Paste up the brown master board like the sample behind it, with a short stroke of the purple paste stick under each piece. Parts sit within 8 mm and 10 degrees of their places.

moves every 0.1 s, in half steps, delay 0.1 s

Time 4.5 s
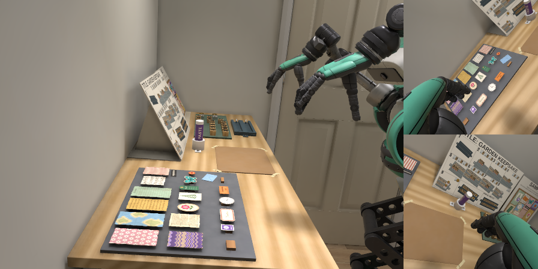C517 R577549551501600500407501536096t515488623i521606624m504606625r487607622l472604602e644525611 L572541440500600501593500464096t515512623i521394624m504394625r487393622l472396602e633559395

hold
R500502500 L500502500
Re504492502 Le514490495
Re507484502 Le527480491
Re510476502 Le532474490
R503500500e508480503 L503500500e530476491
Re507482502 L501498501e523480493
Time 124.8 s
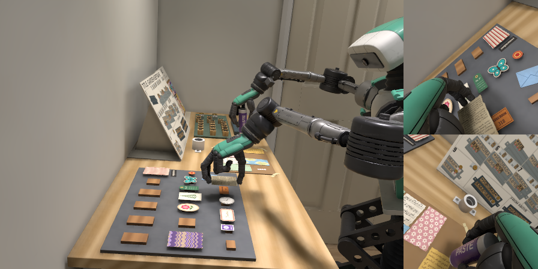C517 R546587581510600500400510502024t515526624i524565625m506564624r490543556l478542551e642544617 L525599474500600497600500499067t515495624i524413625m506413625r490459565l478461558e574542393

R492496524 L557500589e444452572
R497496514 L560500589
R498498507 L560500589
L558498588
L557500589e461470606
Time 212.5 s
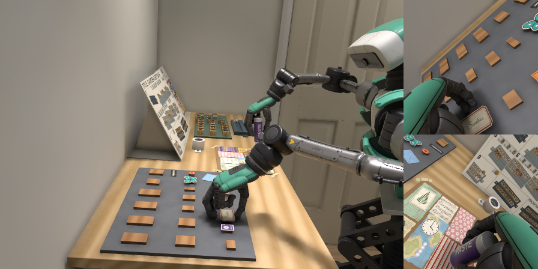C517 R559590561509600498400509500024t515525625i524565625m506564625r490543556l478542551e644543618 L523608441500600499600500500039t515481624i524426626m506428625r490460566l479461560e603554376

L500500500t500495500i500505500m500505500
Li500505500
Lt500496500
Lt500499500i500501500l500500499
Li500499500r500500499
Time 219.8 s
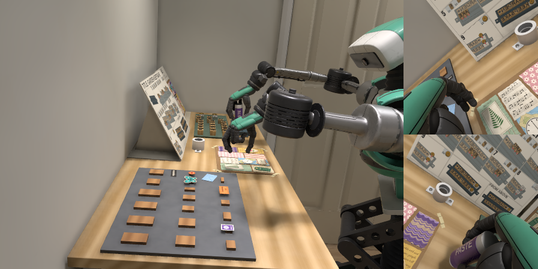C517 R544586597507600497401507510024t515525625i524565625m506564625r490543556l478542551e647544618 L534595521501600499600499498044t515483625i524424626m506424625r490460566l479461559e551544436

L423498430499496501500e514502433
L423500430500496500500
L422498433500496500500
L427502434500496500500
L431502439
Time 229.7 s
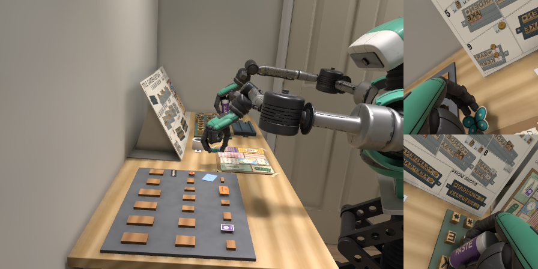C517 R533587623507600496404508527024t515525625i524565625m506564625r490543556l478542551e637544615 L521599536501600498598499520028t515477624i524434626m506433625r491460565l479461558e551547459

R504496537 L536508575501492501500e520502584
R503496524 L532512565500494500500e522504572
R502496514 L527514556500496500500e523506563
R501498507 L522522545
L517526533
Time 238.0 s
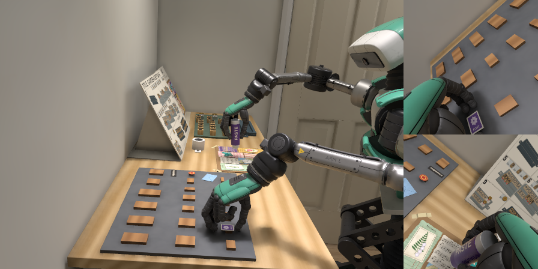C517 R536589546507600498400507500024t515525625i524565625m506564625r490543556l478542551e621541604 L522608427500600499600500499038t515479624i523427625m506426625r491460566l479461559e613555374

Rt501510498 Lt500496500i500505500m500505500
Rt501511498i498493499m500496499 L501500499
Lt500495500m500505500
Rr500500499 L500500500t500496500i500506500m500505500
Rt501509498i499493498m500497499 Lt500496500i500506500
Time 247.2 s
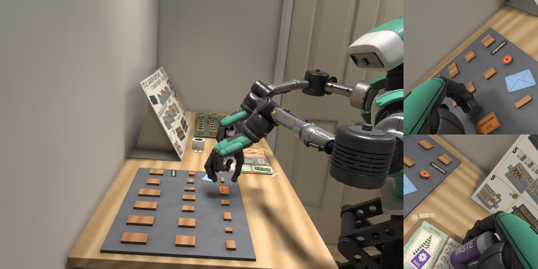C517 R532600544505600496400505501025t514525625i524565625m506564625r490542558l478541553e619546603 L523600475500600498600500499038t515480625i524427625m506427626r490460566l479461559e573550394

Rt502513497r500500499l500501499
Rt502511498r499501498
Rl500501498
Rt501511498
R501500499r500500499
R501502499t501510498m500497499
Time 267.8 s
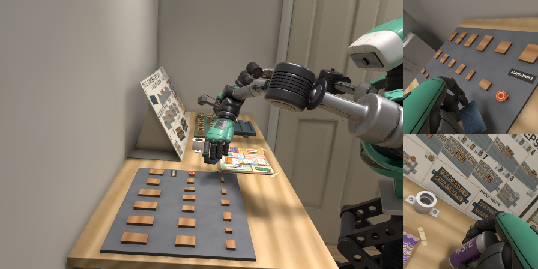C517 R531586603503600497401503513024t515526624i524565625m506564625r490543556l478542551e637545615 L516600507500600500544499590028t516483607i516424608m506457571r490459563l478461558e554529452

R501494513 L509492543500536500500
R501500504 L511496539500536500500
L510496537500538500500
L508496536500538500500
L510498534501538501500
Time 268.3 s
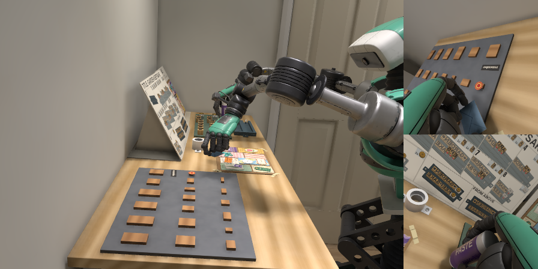C517 R531586606503600498401503515024t515526624i524565625m506564625r490543556l478542551e638544615 L518599518501600500572500570028t516483607i516424608m506457571r490459563l478461558e555528455

L510498532501538501500
L509498530500538500500e503492500
L507500529500536500500e503492500
L507500529500536500500e500498497
L507498529500538500500e500498497
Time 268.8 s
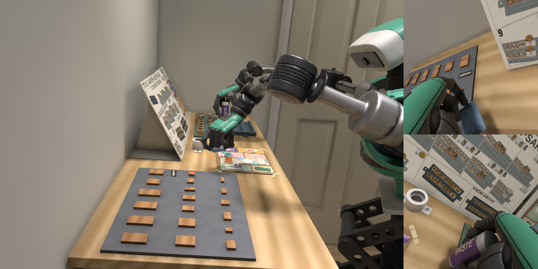C517 R531586606503600498401503515024t515526624i524565625m506564625r490543556l478542551e638544615 L520599525500600500590500544028t516483607i516424608m506457571r490459563l478461558e555527455

L507498529500538500500
L509500527500538500500
L507500529501538499500
R500498500 L506500527501536499500
L506500527500536500500
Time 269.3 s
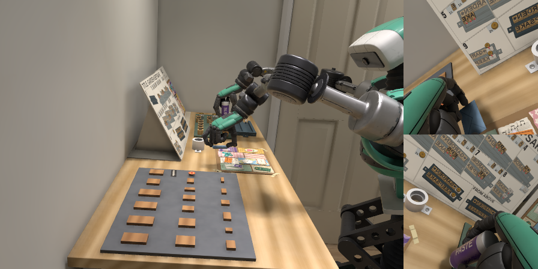C517 R531586606503600498401503515024t515526624i524565625m506564625r490543556l478542551e638544615 L522599533501600500600499510028t516483607i516424608m506457571r490459563l478461558e555527453

L507498529500538500500e500498492
L509498527501538501500
L507498526501538501500
L506500527501538499500
L507500529500536500500
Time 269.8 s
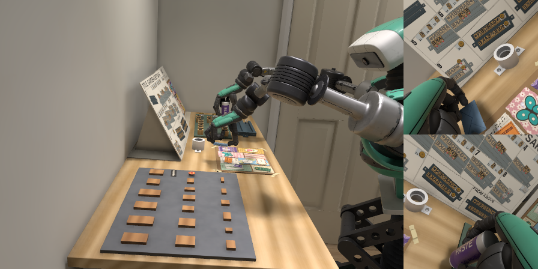C517 R531586606503600498401503515024t515526624i524565625m506564625r490543556l478542551e638544615 L524599541500600500597500475028t516483607i516424608m506457571r490459563l478461558e554528451

L507500529500536500500
L507498529500538500500e499504501
L507500529501538499500e499504501
L509500530501538499500
L509500530500538500500
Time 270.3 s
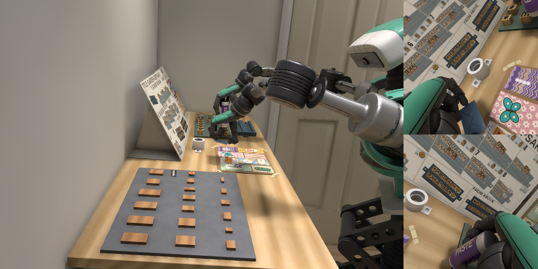C517 R531586606502600498401503515024t515526624i524565625m506564625r490543556l478542551e638544615 L526599549500600499582499443028t516483607i516424608m506457571r490459563l478461558e554529452

L509500530500536500500
L510502532500536500500
L508502533501538499500
L508504533501538499500
L508506536500538500500
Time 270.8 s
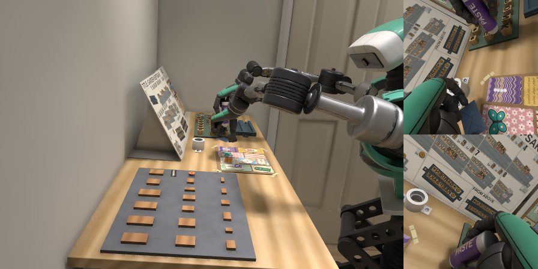C517 R531586606502600498401503515024t515526624i524565625m506564625r490543556l478542551e638545615 L528599557500600499557499418028t516483607i516424608m506457571r490459563l478461558e553534454

L511506539500538500500
L512508543500538500500e501528537
L512514546500536500500e505528541
L511520544500526500500
L510528537501516501500
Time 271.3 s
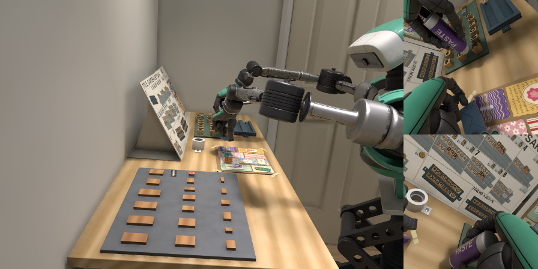C517 R531586606502600498401503515024t515526624i524565625m506564625r490543556l478542551e638544615 L530602568500600499526499403028t516483607i516423608m506457571r490459563l478461558e553542463

L506532524
L504530513
L501528504500500500500
L500522500
L501512499
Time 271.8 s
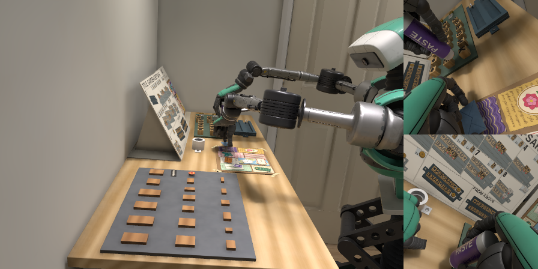C517 R531586606503600498401503515024t515526624i524565625m506564625r490543556l478542551e638544615 L532610574500600499519499402028t516483607i516423608m506457571r490459563l478461558e554549470

hold
hold
L500498500
L500500500
L500504500
L500506500
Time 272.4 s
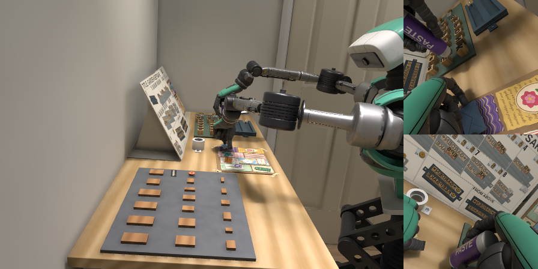C517 R531586606503600498401503515024t515526624i524565625m506564625r490543556l478542551e638544615 L532611574500600499519499402028t516483607i516423608m506457571r490459563l478461558e554549470

hold
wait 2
L501500499
L501502499
L500504500
L500504500
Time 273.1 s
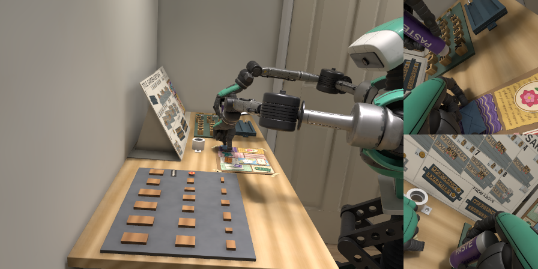C517 R531586606503600498401503515024t515526624i524565625m506564625r490543556l478542551e638544615 L532613574500600499519499402028t516483607i516423608m506457571r490459563l478461558e554550470

L500504500
L501504499
hold
hold
L500498500i500502499
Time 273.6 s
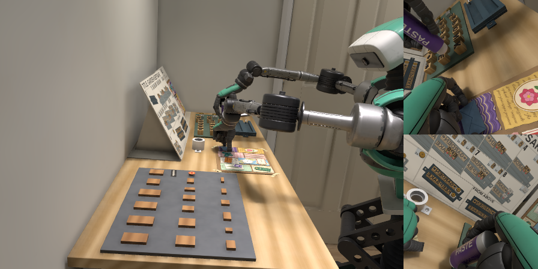C517 R531586606503600498401503515024t515526624i524565625m506564625r490543556l478542551e638544615 L532614574500600499519499402028t516483607i516423608m506457571r490459563l478461558e554550470

L500494500t500499500i500501500
L500492500t500501500i500499500
L501492499i500498500
L501494499t500503501i500497501
L500494500t499506506i499495506m500500501r500500501l500500501
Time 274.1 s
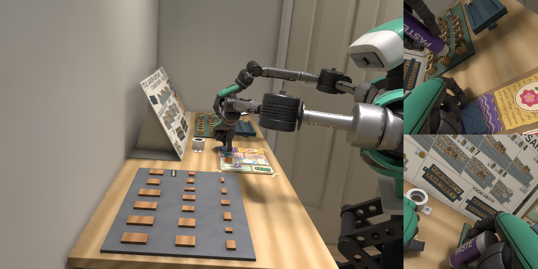C517 R531586606503600498401503515024t515526624i524565625m506564625r490543556l478542551e638544615 L532613574500600499519499402029t516484607i516422608m506457571r490459563l478461558e554550470

Lm500500502r500500502
Rt502510498 Lt499503504l501500502
L501494499m500500502
L501488499r500501501
L500476500e502482496
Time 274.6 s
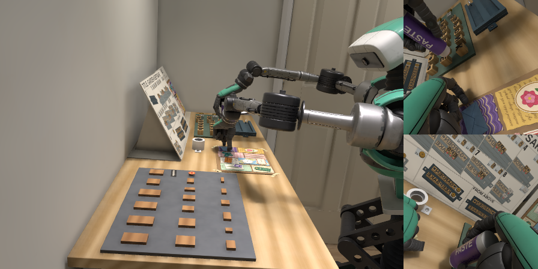C517 R531586606503600498401503515024t515525625i524565625m506564625r490543556l478542551e638544615 L532611574500600499519499402037t515489613i515418614m506457574r490459565l479461559e554549470

L500468497
L496462490
L491464481
L491476478
L495490483
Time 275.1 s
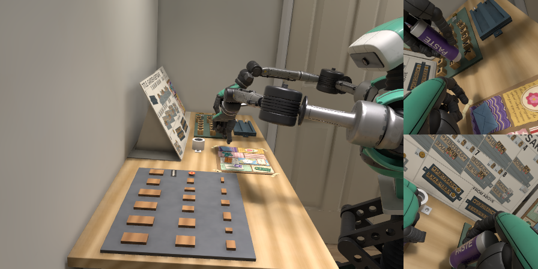C517 R531586606503600498401503515024t515525625i524565625m506564625r490543556l478542551e638544615 L530603571500600499519499402037t515489613i515418614m506457574r490460566l479461560e553545466

L498498491
hold
L500500500
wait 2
Lt501502502i501497503m500500504
Lt502509508i503489509m499495523
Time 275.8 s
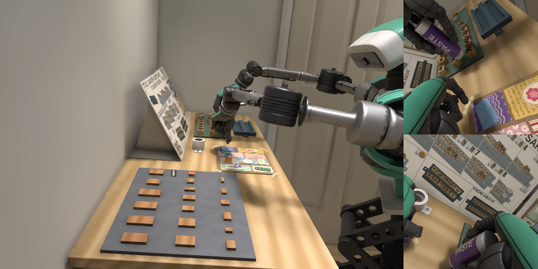C517 R531586606503600498401503515024t515525625i524565625m506564625r490543556l478542551e638544615 L530603570500600499519499402037t515489613i515418614m506457574r490460566l479461560e553545465

Lt502516510i505482510m499472544
Lt498519508i505484507m500448544
Lt499514503i506489502m501445527
Lt500506500m501466506
Lt500503500m501483500
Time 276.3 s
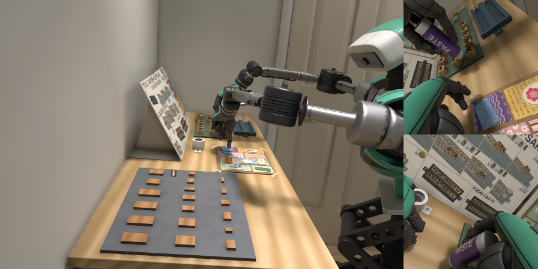C517 R531586606503600498401503515024t516525625i524565625m506564625r490543556l478542551e638544615 L530603570500600499519499402096t515511623i522395625m506404626r490460566l479461560e553545465

hold
hold
hold
L501492499t500490502i500504501m500505500
L500484497t500484502i500510501m500511500
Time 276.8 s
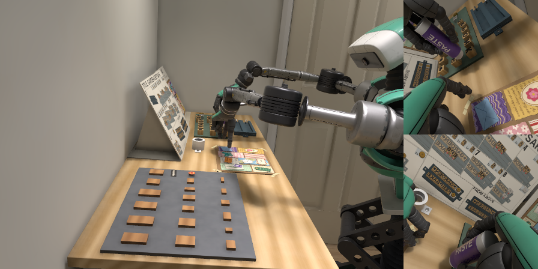C517 R531586606503600498401503515024t515525625i524565625m506564625r490543556l478542551e638544615 L530602570500600499519499402096t515510623i523398625m506395626r490460566l479461560e553544465

L496476490t500484501i500510500m500511500
L490472477500498500500t500488500m500511500
L482476460500488500500t500490500i501507499m500512500e495478462
L477484445500478500500t500487500i501510500m500512500e495472450
L473488441500470500500t500486500i500511500m500512500e498472445
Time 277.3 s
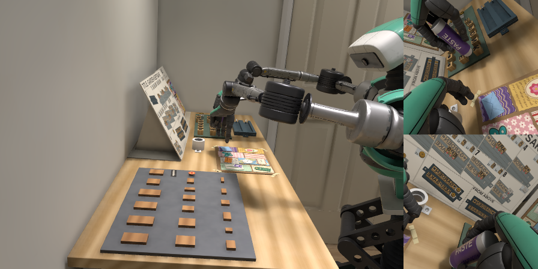C517 R531586606503600498401503515024t516525625i524565625m506564625r490543556l478542551e638545615 L526597562500600499527499404059t515488625i524413626m506414626r490460566l479461560e552540457

Rt500510498 L474490442500466500500i500511500m500512500e501472450
L477496445500464500500t500492500i500512500m500512500
L477498451500464500500t500498500i500511500m500506500
L478498455499464501500t500498500i500506500m500506500
R501498499 L481498455499464501500t500498499i500502499m500503499
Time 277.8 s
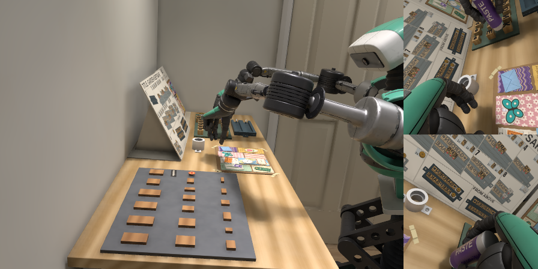C517 R531586606503600498401503515024t515525625i524565625m506564625r490543556l478542551e638544615 L520596549500600500554500416034t515477625i524429626m506428626r490460566l479461560e552535447

R502498493 L481498455500464500500t501488497i499505498m500507498r500500498l500500498
R502500485 L479496457500464500500t500499500i500502500m500501500r499500500l500499500e505484482
R503502470 L481498458499464501500t500493499i500505500m500504499r500500499l500500499e506480486
R505504458500496500500 L484498458499464501500t499505501i500498501m500498501r500500501l500500501
R505506444500492500500 L482500457499464499500r500500501
